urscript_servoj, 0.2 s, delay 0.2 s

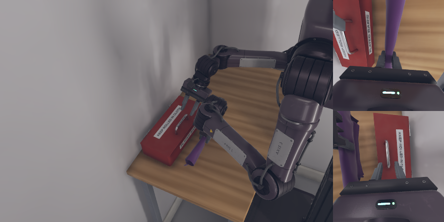R joints 13 -2 -20 83 -50 -64 -19, 507 48 149, 25 41 -88, 97 -5 26, 34. L joints 0 21 -24 105 -64 -75 -1, 395 123 107, 22 -1 -97, -97 5 -22, 17. Torso joints 946. Base. Camera 29 834 1130, 41 -55 -73, -86 -49 -11
servoj([0.2270, -0.0374, -0.3497, 1.4555, -0.8662, -1.1138, -0.3287]) # right
rq_move(177) # right
servoj([-0.0049, 0.3615, -0.4211, 1.8282, -1.1091, -1.3140, -0.0221]) # left
rq_move(215) # left
set_torso([0.946])
set_base([0.000, 0.000, 0.0000])

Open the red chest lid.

servoj([0.2404, -0.0251, -0.3849, 1.4173, -0.8171, -1.0782, -0.3467]) # right
servoj([-0.0069, 0.3586, -0.4170, 1.8318, -1.1139, -1.3181, -0.0209]) # left
rq_move(235) # left
set_base([0.000, 0.000, 0.0001])
